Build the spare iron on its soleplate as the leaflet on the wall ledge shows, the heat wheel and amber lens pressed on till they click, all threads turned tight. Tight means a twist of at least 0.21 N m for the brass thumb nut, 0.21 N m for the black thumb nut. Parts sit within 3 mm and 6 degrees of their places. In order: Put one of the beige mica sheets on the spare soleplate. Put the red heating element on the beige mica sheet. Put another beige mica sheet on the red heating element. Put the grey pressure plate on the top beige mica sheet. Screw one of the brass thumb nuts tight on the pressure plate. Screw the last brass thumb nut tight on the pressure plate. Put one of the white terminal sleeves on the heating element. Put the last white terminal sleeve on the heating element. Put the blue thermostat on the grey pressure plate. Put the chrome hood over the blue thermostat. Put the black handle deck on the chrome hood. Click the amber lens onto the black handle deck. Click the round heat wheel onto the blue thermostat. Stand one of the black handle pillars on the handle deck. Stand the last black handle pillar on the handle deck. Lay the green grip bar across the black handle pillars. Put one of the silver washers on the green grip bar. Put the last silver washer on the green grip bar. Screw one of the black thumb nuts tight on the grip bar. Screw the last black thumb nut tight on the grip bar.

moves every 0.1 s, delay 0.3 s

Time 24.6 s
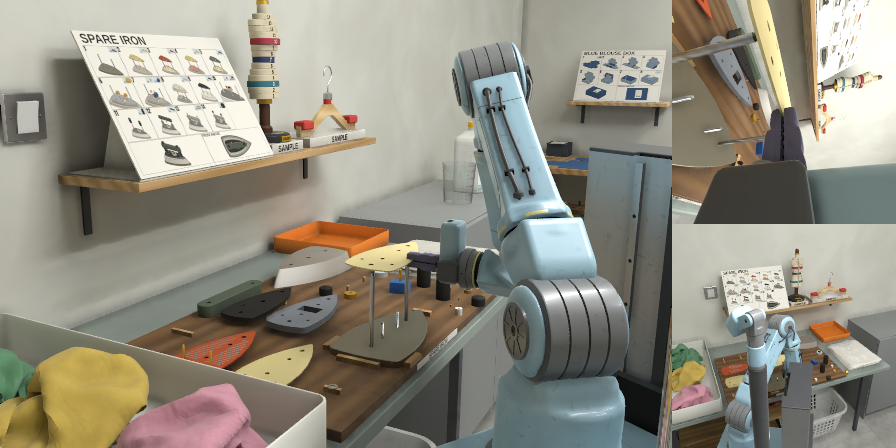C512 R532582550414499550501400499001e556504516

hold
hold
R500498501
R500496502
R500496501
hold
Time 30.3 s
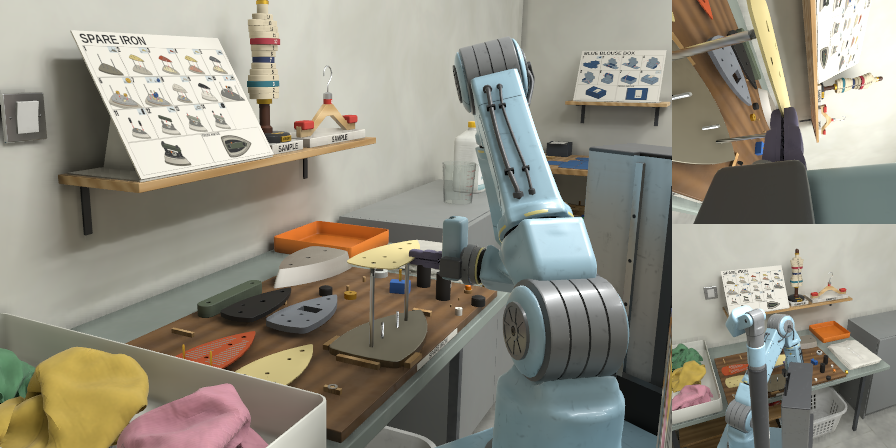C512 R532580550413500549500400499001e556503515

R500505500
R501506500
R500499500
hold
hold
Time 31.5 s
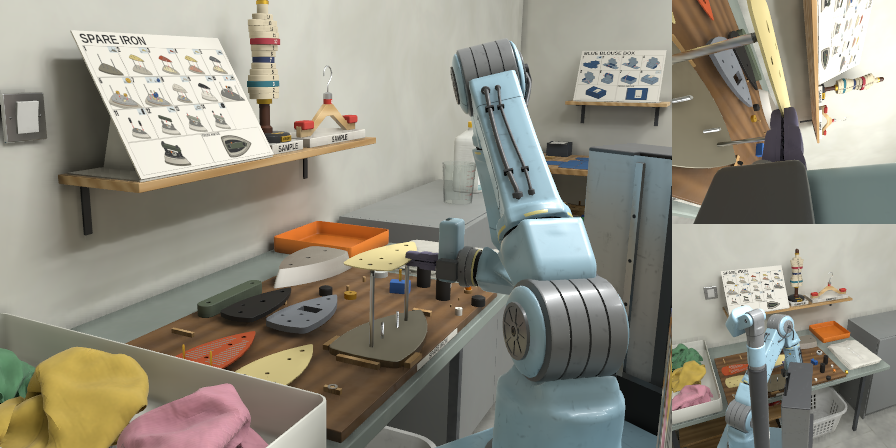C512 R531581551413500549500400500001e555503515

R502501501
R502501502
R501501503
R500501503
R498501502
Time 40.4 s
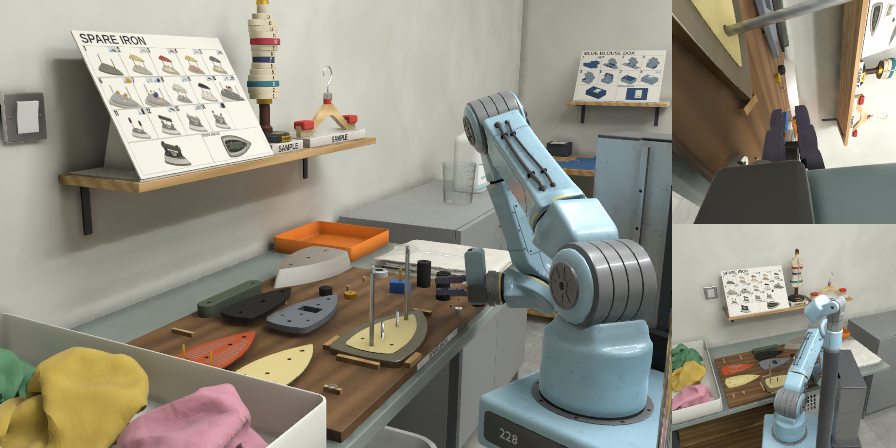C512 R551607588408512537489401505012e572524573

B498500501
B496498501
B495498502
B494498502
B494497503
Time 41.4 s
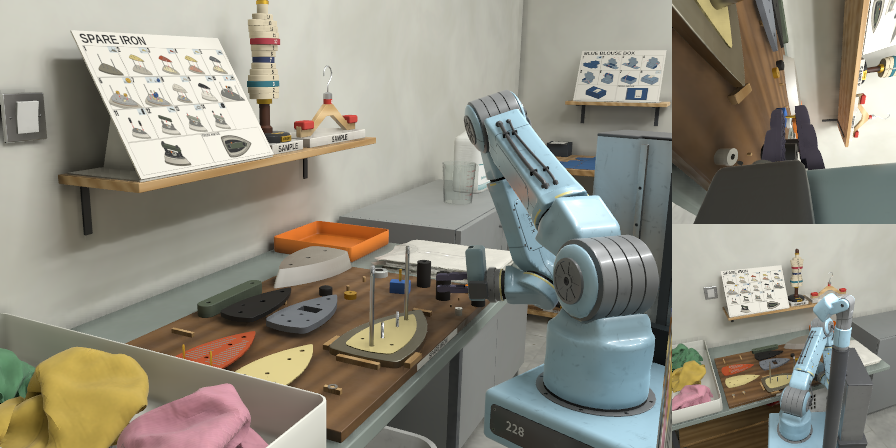C512 R552607592407512535489401505012e574524578

B490497504
B490496504
B490496504
B490497504
B490497504
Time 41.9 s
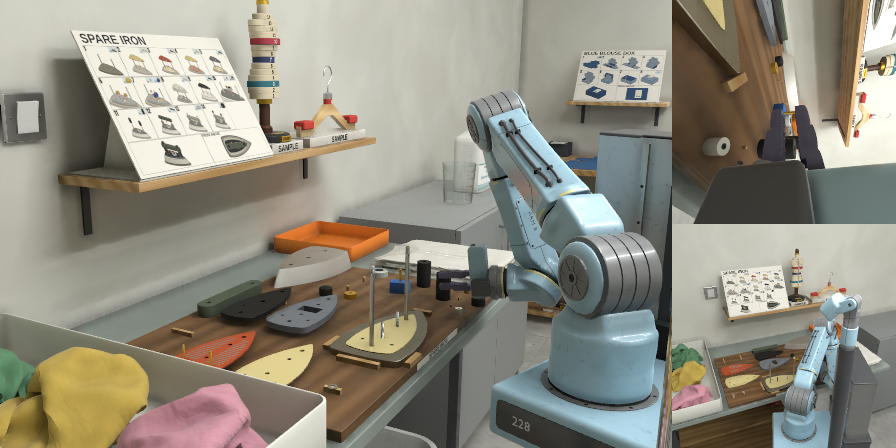C512 R553607595407512534489401504012e575524582

B491496504
B490497504
B490497504
B491496503
B492497503
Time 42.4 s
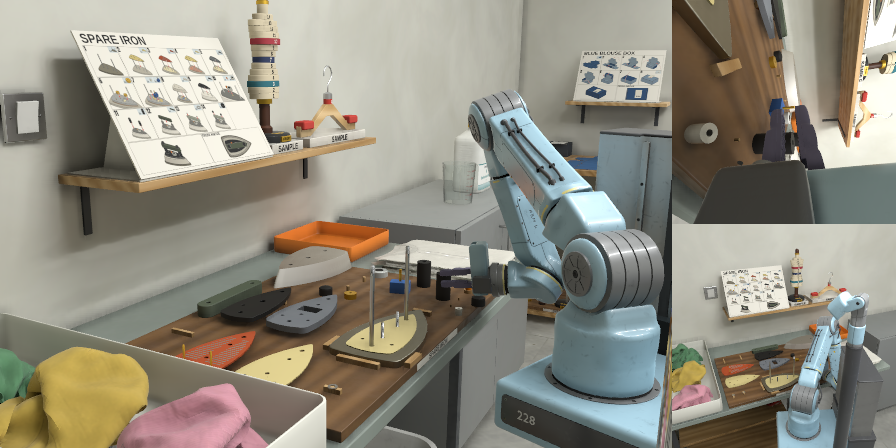C512 R555607600406512532489401504012e577524586

B492498503
B492498503
B493498503
B494498503
B495498502
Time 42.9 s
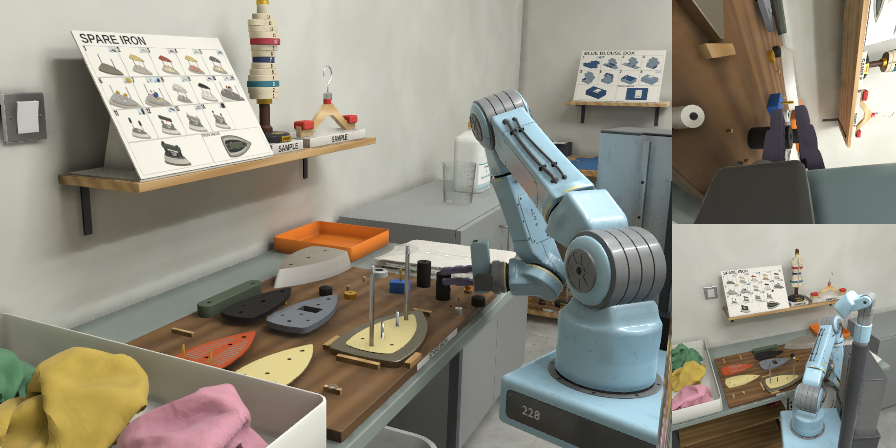C512 R556607604406512531489401504012e579524590

B496499501
B497499501
hold
B499500501
hold
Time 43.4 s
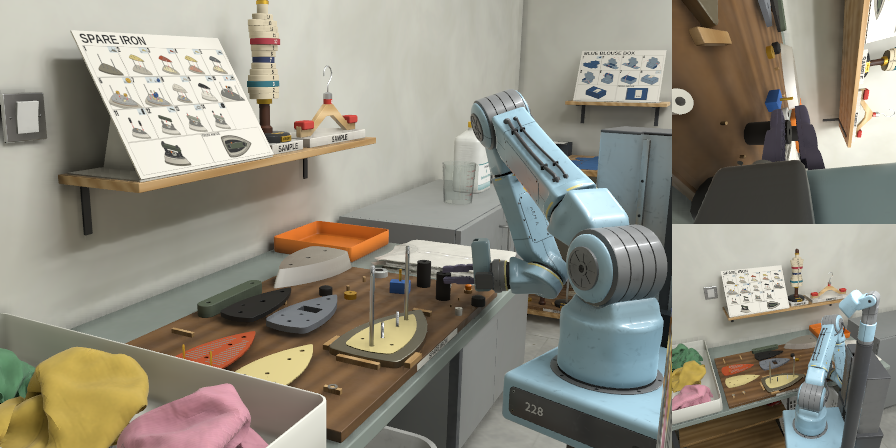C512 R557607606405512530489401504012e580524593

hold
B499499500
hold
B498500500
hold
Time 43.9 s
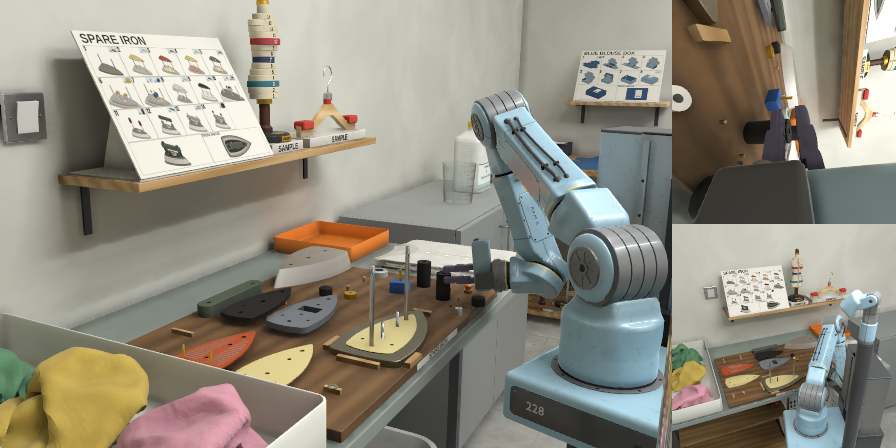C512 R557607606405512530489401504012e580524593

B498499501
B498499502
B497499501
B497499501
B497499501
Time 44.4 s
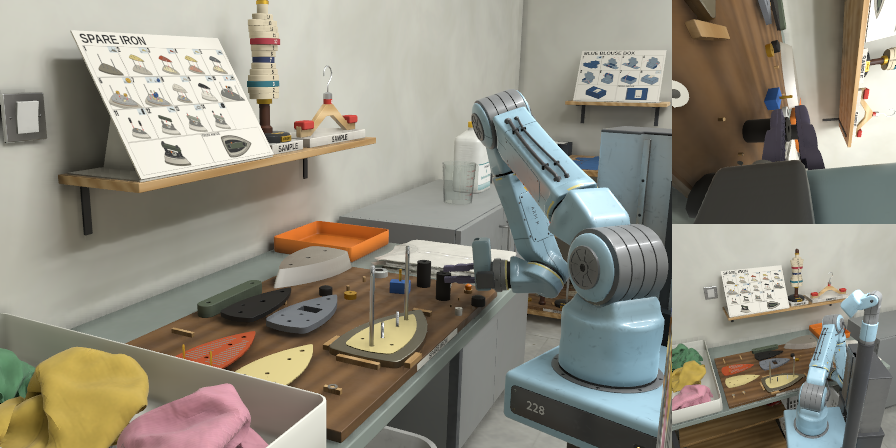C512 R558607607405512530489401504012e580524594

B497499502
B496499502
B496499501
B496499501
B496499502
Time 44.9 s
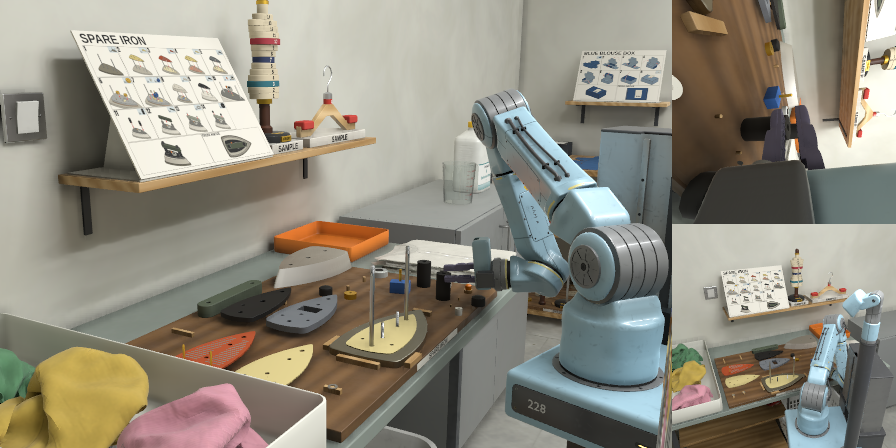C512 R558607608405512529489401504012e580524595

B495498502
B495498502
B495499502
B495499502
B495498502
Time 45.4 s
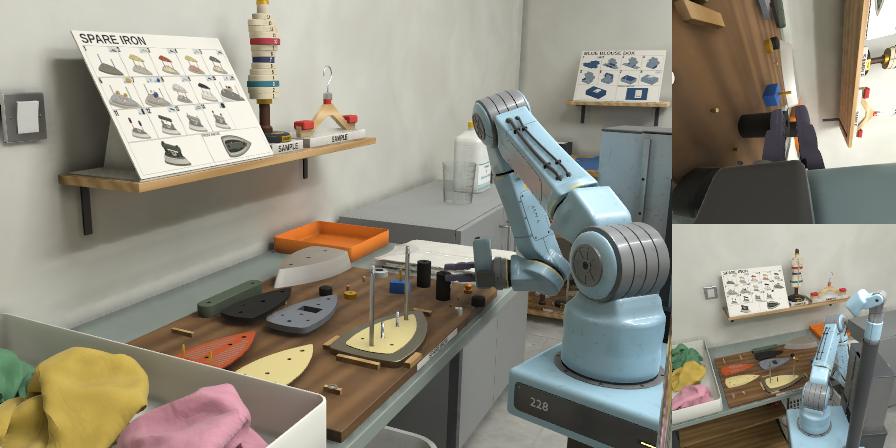C512 R559607610405512529489401504012e581524597

B495498502
B495499502
B495499502
B495498502
B495498502
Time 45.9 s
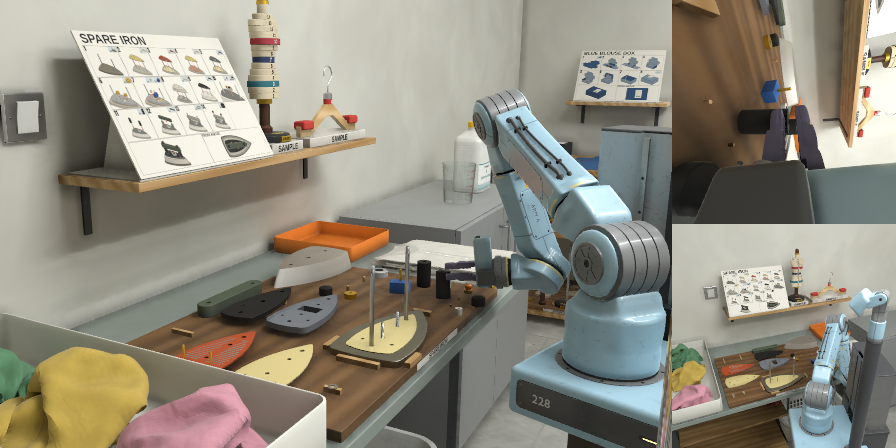C512 R559607612405512528489401504012e582524599

B495499502
B495499502
B495498502
B495499502
B495499502
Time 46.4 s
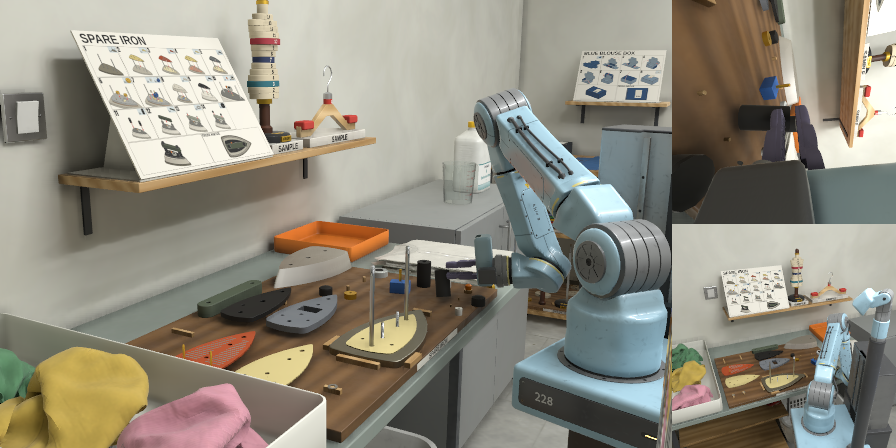C512 R560607614405512527489401504012e583524601

B496498502
B496499501
B496499501
B496499502
B496499502
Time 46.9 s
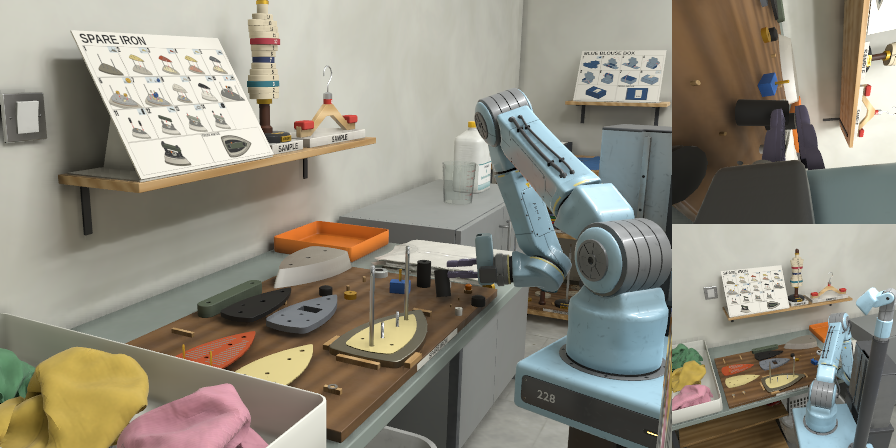C512 R561607616404512527489401503012e584524604

B497499501
B497499501
B497499501
B497500501
B498500501
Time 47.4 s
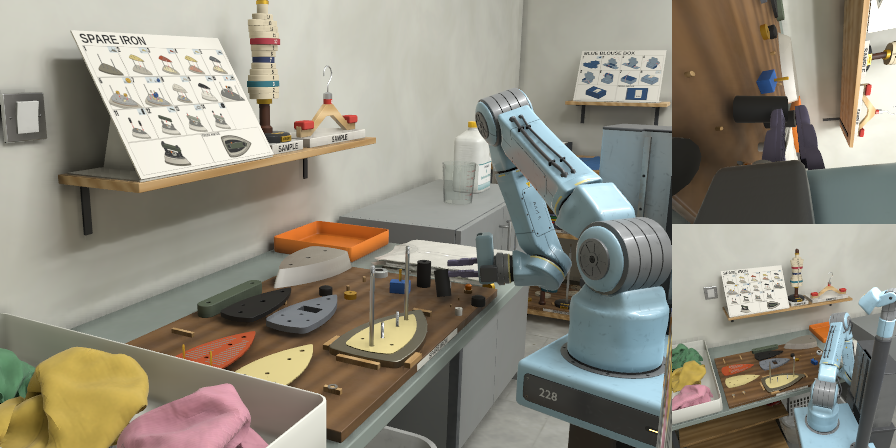C512 R561607618404512526488401503012e584524605

B498499501
hold
hold
B499500500
hold
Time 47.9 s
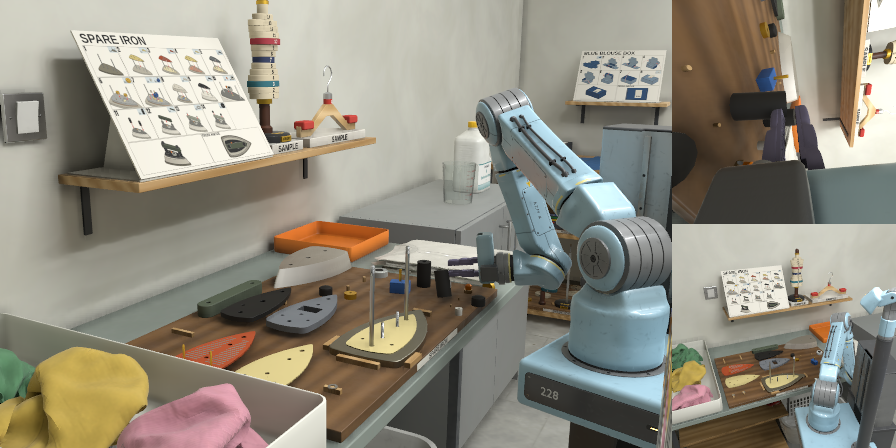C512 R562607618404512526488401503012e585524606

hold
B499499501
B498499501
hold
hold
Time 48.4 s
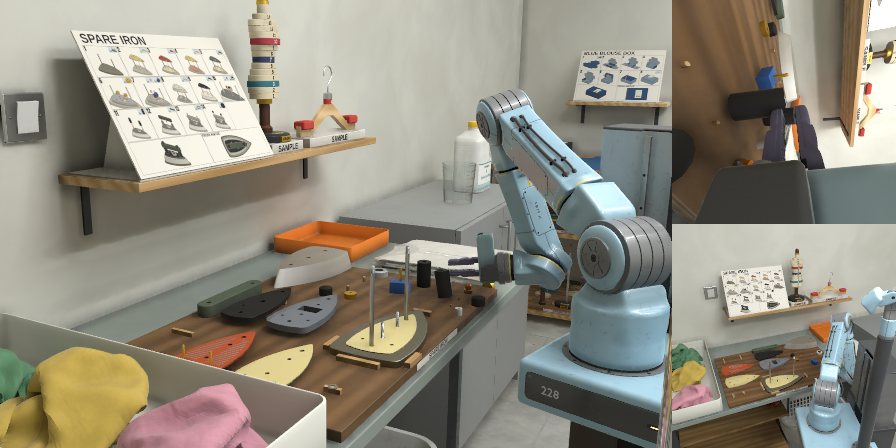C512 R562607619404512526489401503012e585524607

hold
hold
hold
hold
hold
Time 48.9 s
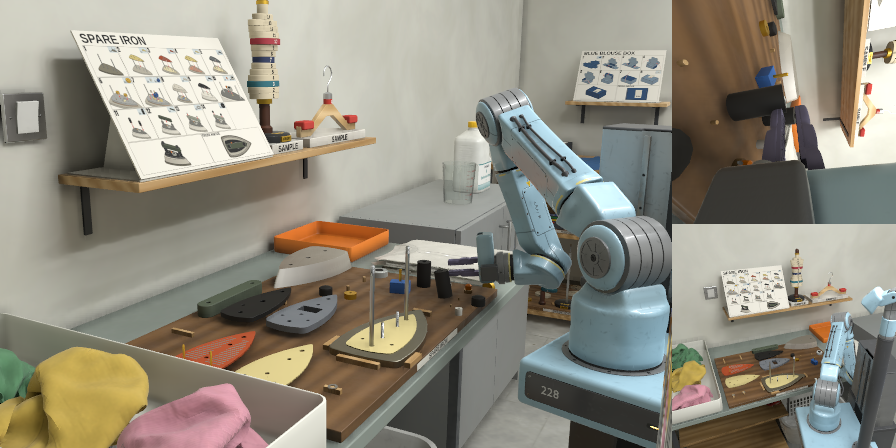C512 R562607619404512526488401503012e585524607

R500499500499500498500
R498492499496502491500
R493484497493504483500
R478482491492506483500
R464484487493507487500
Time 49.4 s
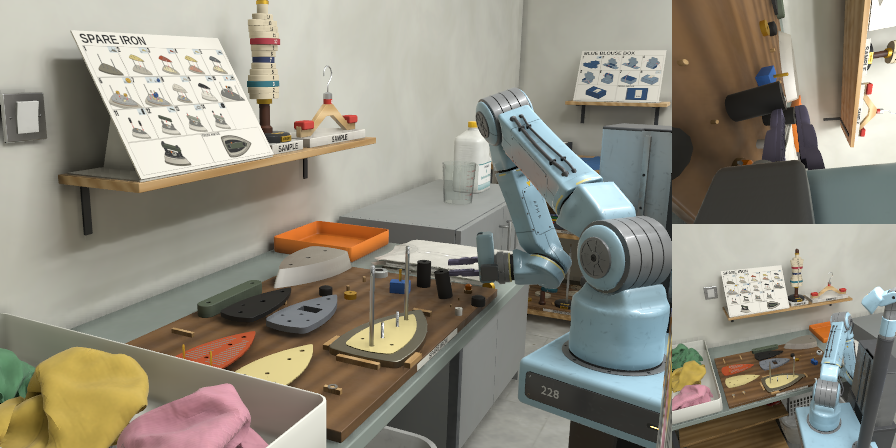C512 R562607619404513526487401504012e585523607

R457487485495508490540
R453487484496508492540
R450488482496508493540
R447488481497508494540
R445488481497509495537e484484436
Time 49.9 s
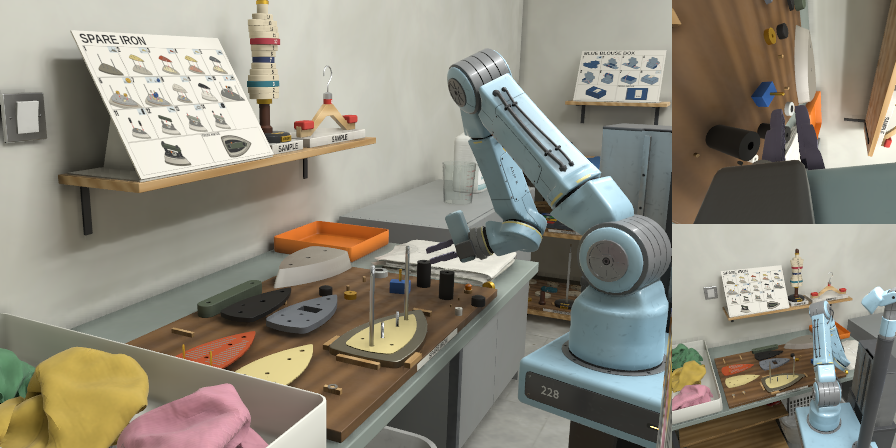C512 R548599615414540532464409519012e564504579

R444488481496509495500e488488441
R444489480497508495500e492491448
R444489479497508495500
R445491477496508495500
R445492475495507495500
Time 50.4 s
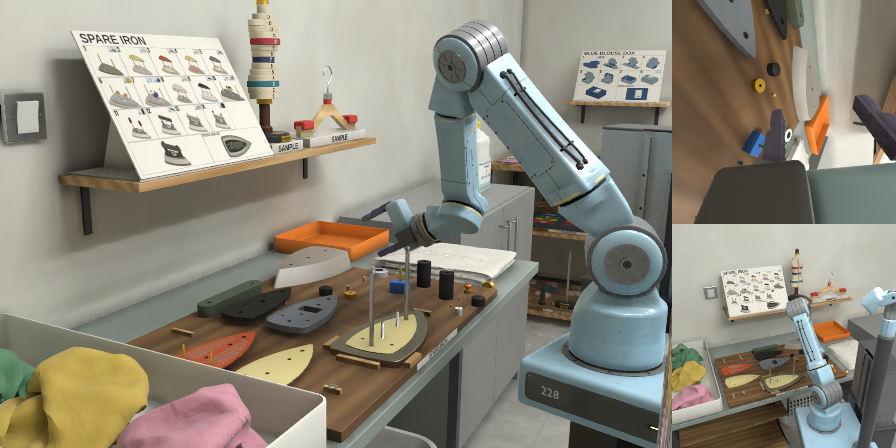C512 R519592605425552541459415532070e554494545

R447494473494506494500
R449495469493505493500
R452497464492503492500
R456501459490501491500
R462505455488498489500
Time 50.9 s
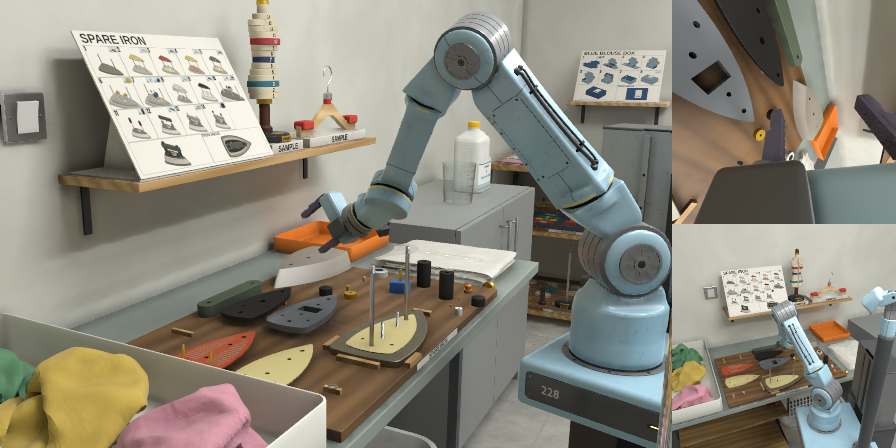C512 R492588594435561545456421544070e551493526

R472507452487495488500e499503525
R479509449486492488500e496505523
R487515444484489486500e492509523
R491519441484487484500e488514523
R491521439484487483500e481522518
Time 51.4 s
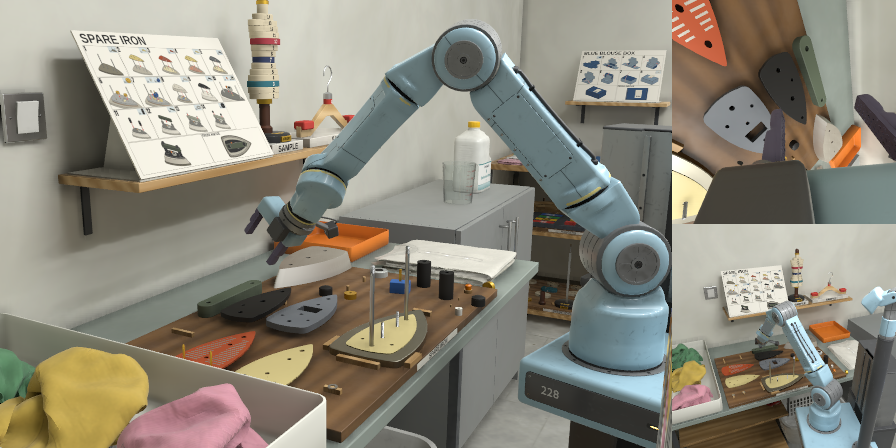C512 R466588569450581531442442558070e550495530

R488522441485488483500e474529510
R481526447487490485500e467538502
R475528455489493487500
R475526465492497490500
R479520477495499493500
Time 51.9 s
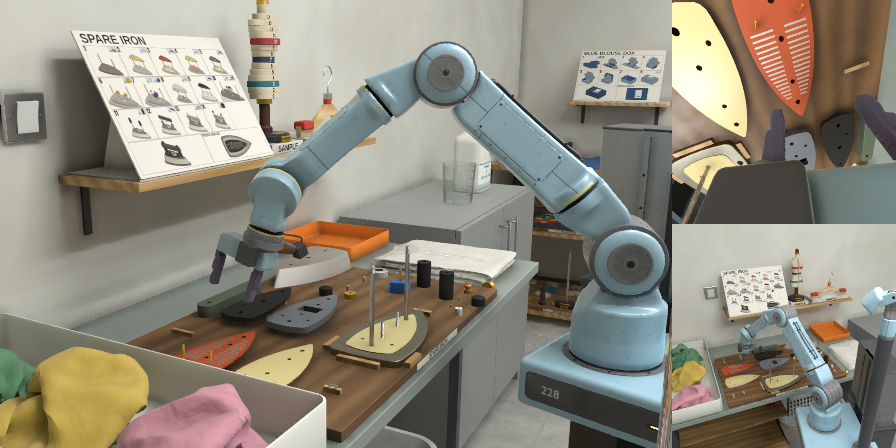C512 R459598538473596497418479554070e541505539

R487512488497500497500
hold
hold
hold
hold
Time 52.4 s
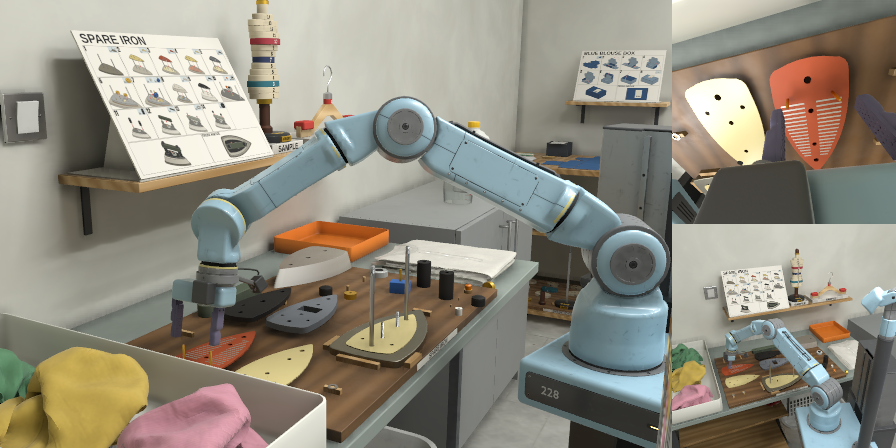C512 R448609521490598483413500550070e526525536

hold
hold
R500500500
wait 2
R500506499
R500511499500500499500
R500514500
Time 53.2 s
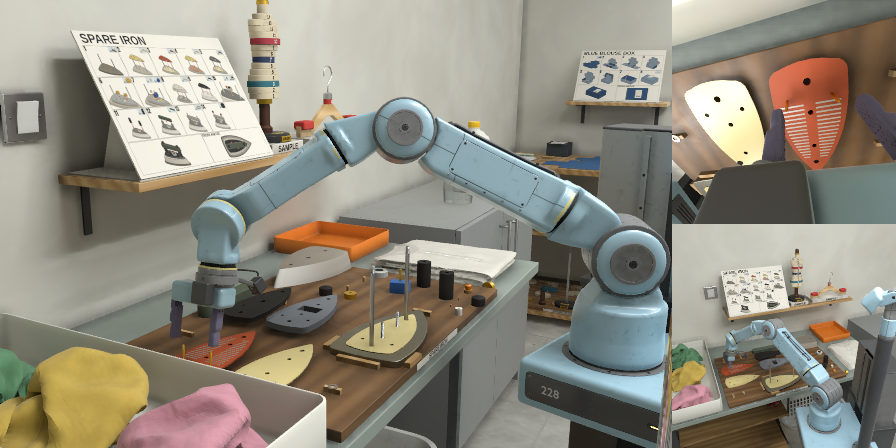C512 R447609521489598482413500550070e526525536

R500511500
R500507500
R500504500500500500460
R499502501500500500460
R499500501500500500460
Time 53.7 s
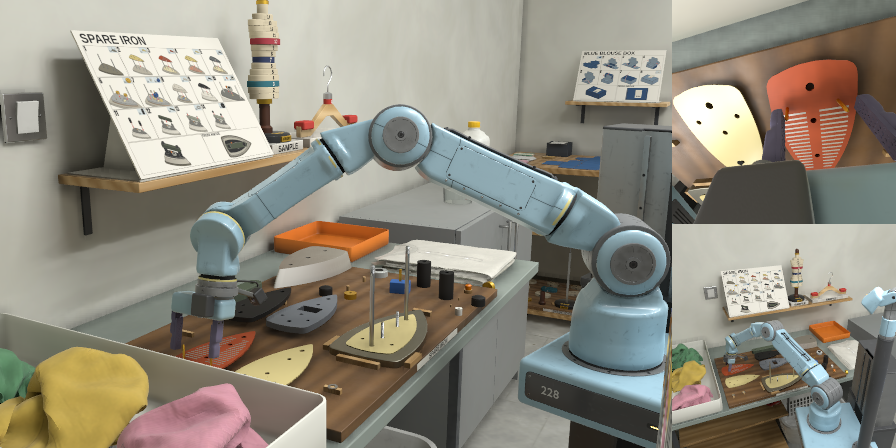C512 R447615521490598482413500550070e525528536

R499500501500500500460
R500500500500500500490
R500500500500500500490
R500500500500500500490
hold
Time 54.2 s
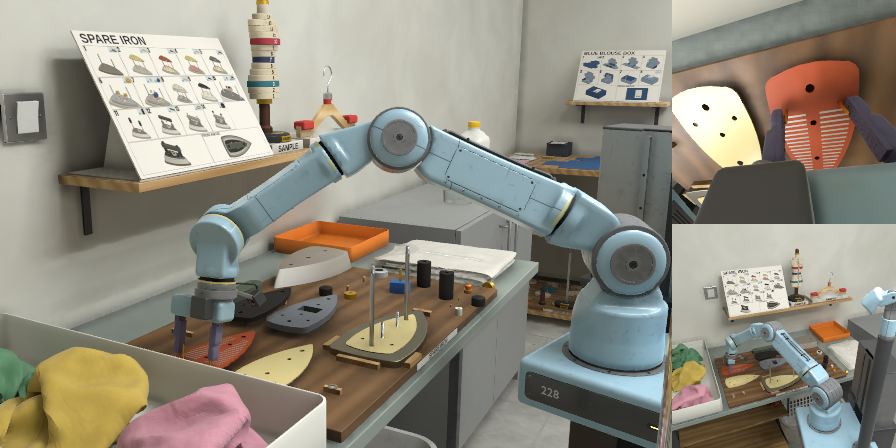C512 R447615521490598482413500550061e524529536

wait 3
R500487500
R504475501
R522471507
R541475514
R550475517499500500500
R552472518
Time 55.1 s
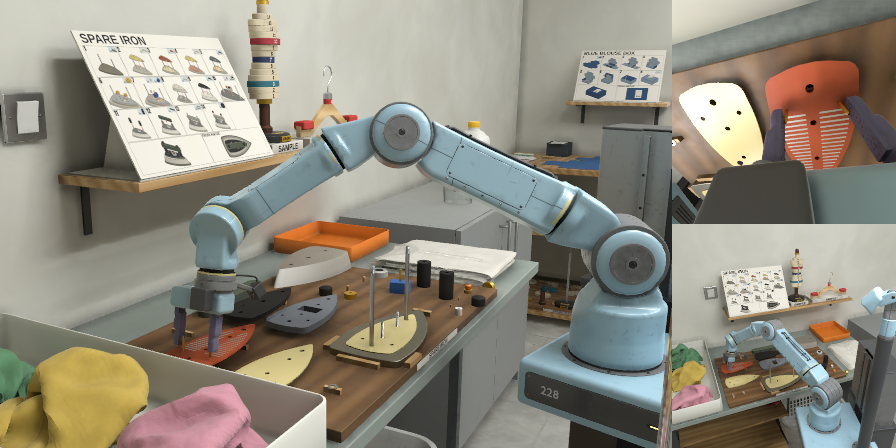C512 R447612521490598482413501550060e526525536

R551468517
R551465517
R551464517500500499500
R551464517
R551466517
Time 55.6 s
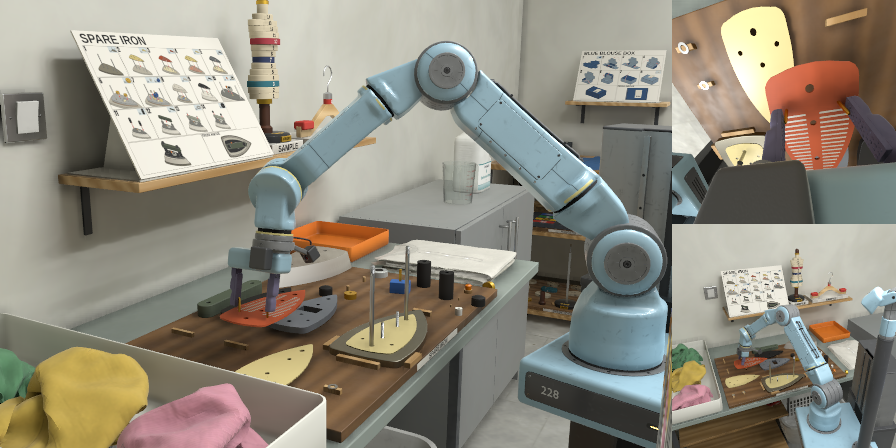C512 R473596530490598481413501550061e546501543

R552467519
R551471519
R546483517
R536497513
R521503508
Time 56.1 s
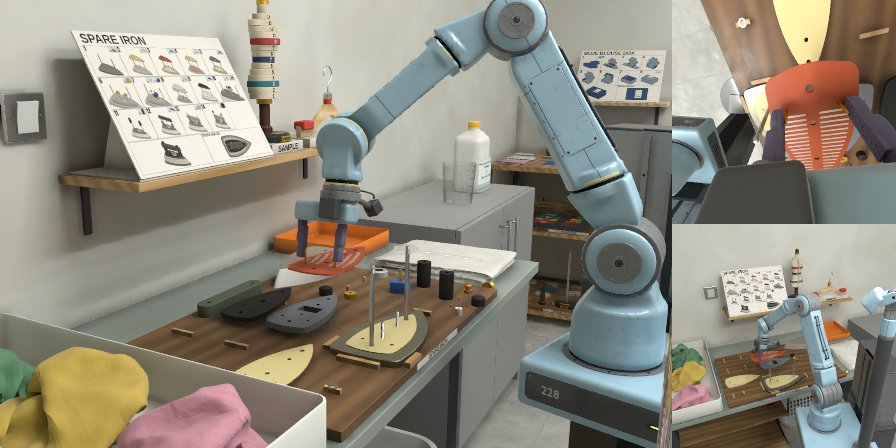C512 R498579538490598481414501550060e574482543

hold
hold
hold
hold
hold
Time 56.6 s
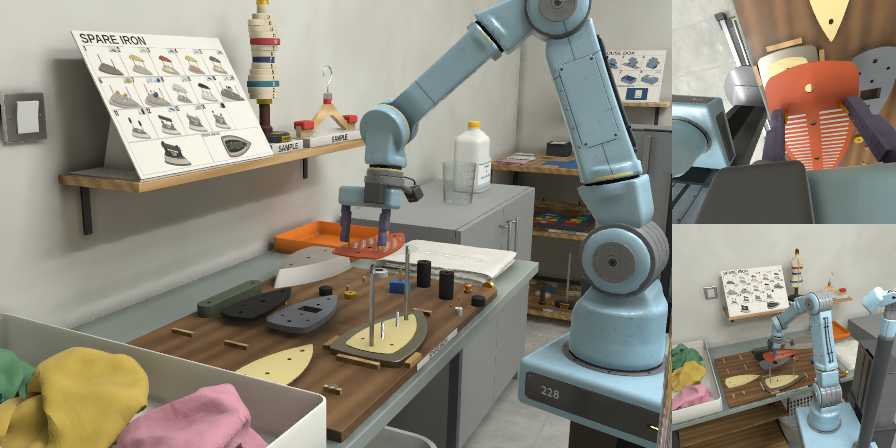C512 R518574544491598481414502550061e587476540

hold
R508502496
R516505492
R516505491501500501500
R512504494
hold
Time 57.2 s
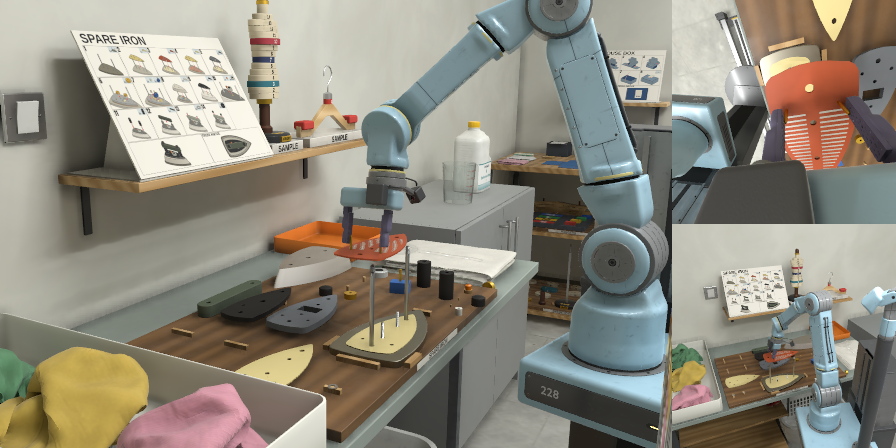C512 R520574543491598481413502550061e587476539

R502500499
hold
hold
R500501500
R500503500
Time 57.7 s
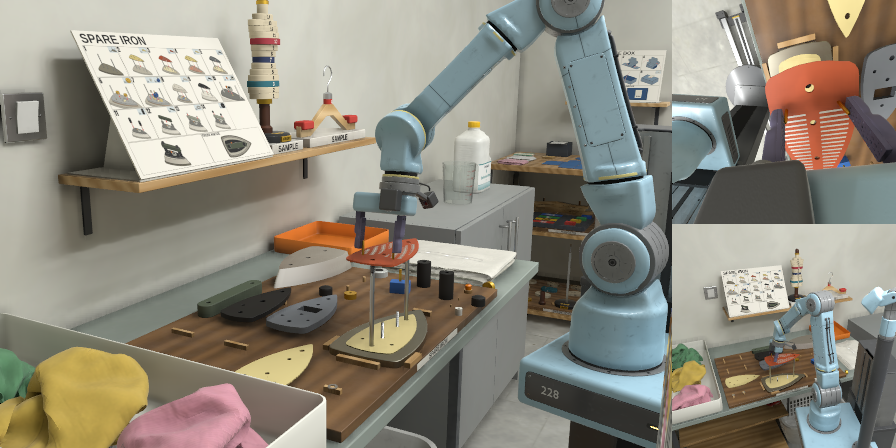C512 R524576541490598481413501550060e591475537

R500505500
R500505500
R500505500
R500505500
R500505500
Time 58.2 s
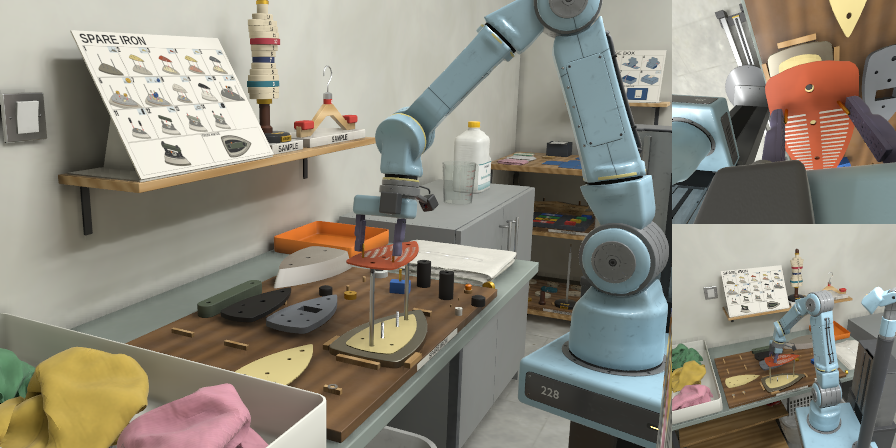C512 R524578541490598481413501550060e590475537

R500505500
R500505501
R500506501
R500504500
hold
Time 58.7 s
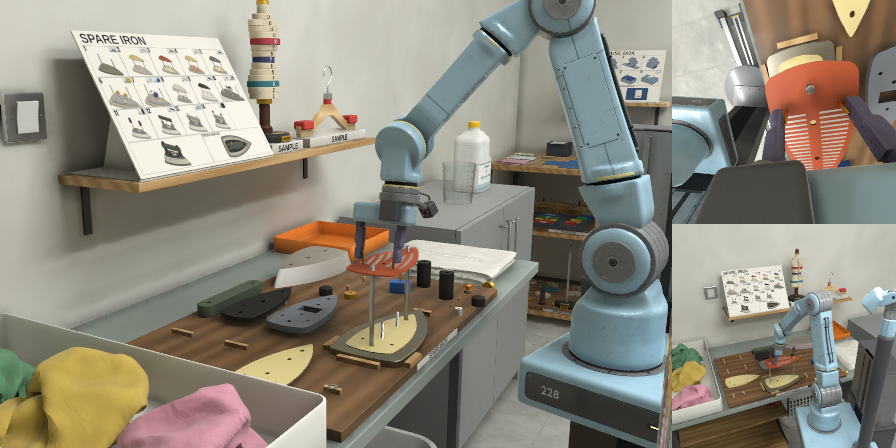C512 R524580541490598481413501550060e588476539

hold
hold
R501510500
R501520500
R500525500
R500524500
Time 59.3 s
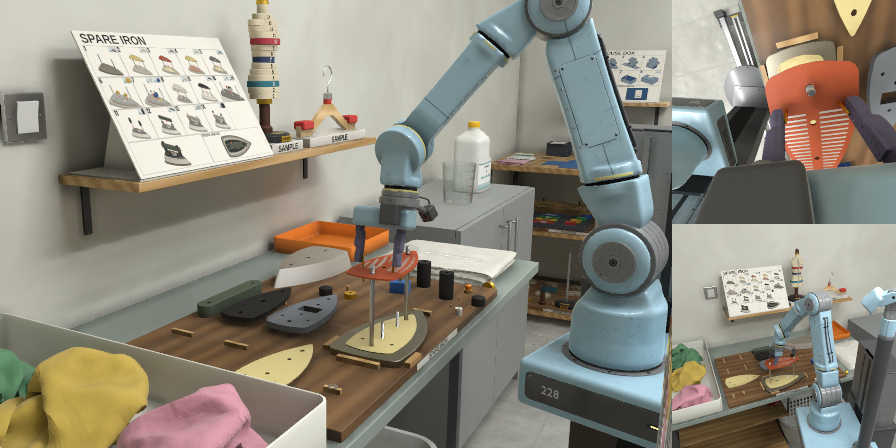C512 R524582541490598481413501550060e587476539

R500524500501500500500
R500523500
R501524500
R501524500
R500524500
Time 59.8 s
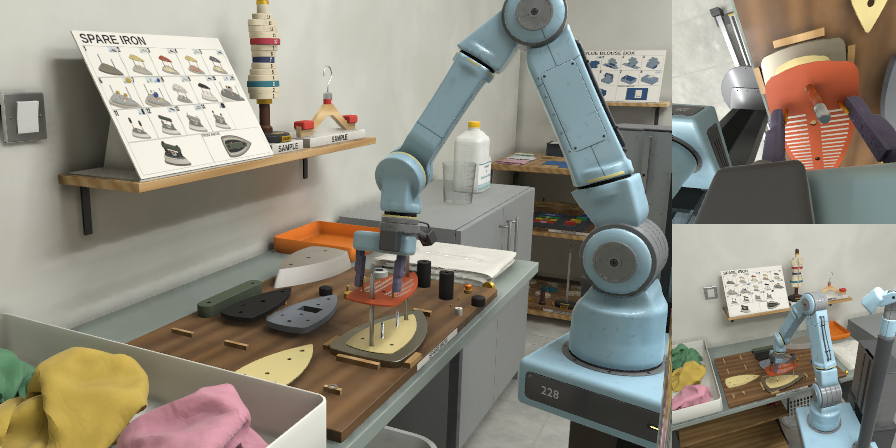C512 R524595541490598482413501550061e578480545

R500524500
R500523500
R501519500
R501512500
R501506500500500499510
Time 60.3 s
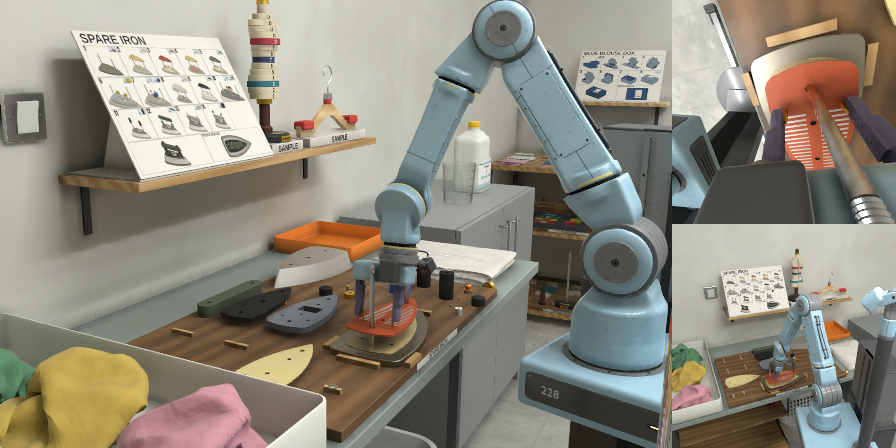C512 R524608541490598482413501550061e568487550

R500501500500500499507
hold
hold
R500500500
hold
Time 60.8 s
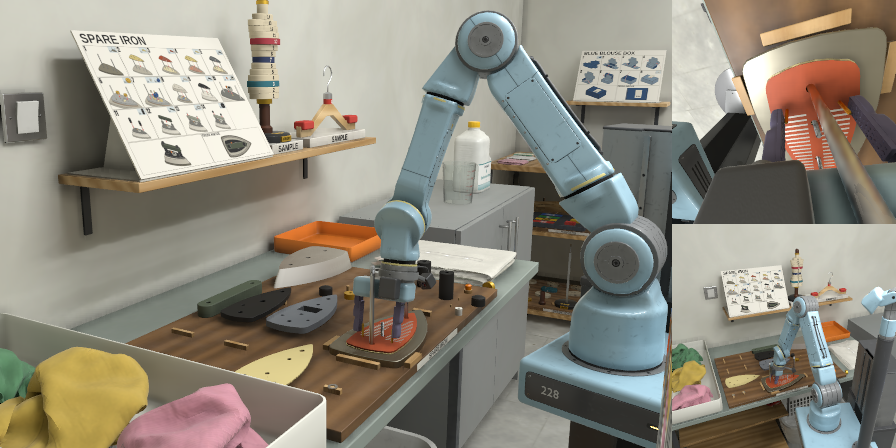C512 R524614541491598482413501550064e563491553

hold
R501481500
R501461499
R501447499
R499442500
R498438500499499500500
R496437500499498500500
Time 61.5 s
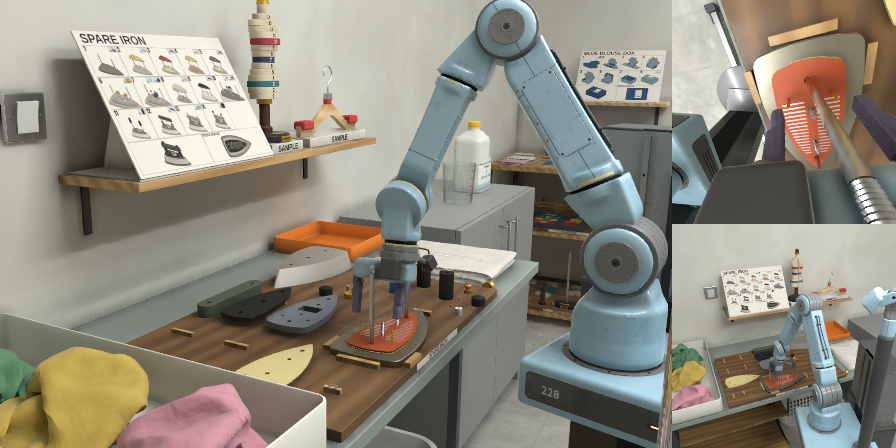C512 R524603540490598482413501550068e570485549

R485442503500496500500
R473452504500493500460
R459480501502491503460
R451507496506491508460
R457521487509496511466
